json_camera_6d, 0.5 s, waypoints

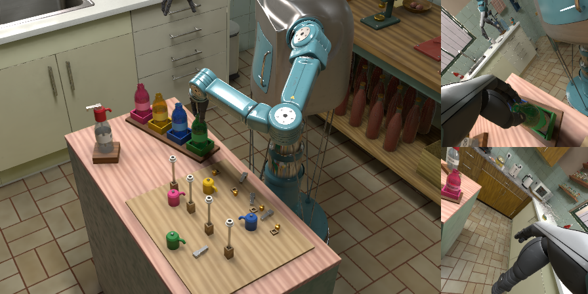R -166 -553 2207, 0 77 63, -98 13 -16, 96, tips 15 -12 123, 21 106 124, 4 106 125. L -69 -104 1805, 0 77 63, 32 60 -73, 23, tips 15 -28 125, 24 -66 126, 6 -67 126. Base. Camera 2098, 0 -77 -63
{"right": {"position": [-0.166, -0.553, 2.207], "rotation": [0.202, 0.622, -0.757, -0.979, 0.127, -0.157], "gripper": 0.096, "thumb": [0.015, -0.012, 0.123], "index": [0.021, 0.106, 0.124], "middle": [0.004, 0.106, 0.125]}, "left": {"position": [-0.069, -0.104, 1.805], "rotation": [0.947, -0.203, 0.250, 0.322, 0.601, -0.731], "gripper": 0.023, "thumb": [0.015, -0.028, 0.125], "index": [0.024, -0.066, 0.126], "middle": [0.006, -0.067, 0.126]}, "base": [0.000, 0.000, 0.000]}

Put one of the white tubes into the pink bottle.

{"right": {"position": [-0.166, -0.554, 2.207], "rotation": [0.202, 0.622, -0.757, -0.979, 0.127, -0.157], "gripper": 0.096, "thumb": [0.015, -0.012, 0.123], "index": [0.021, 0.106, 0.124], "middle": [0.004, 0.106, 0.125]}, "left": {"position": [-0.086, -0.104, 1.747], "rotation": [0.944, -0.205, 0.259, 0.330, 0.594, -0.734], "gripper": 0.030, "thumb": [0.015, -0.025, 0.125], "index": [0.024, -0.070, 0.126], "middle": [0.006, -0.069, 0.126]}, "base": [0.000, 0.000, 0.000]}
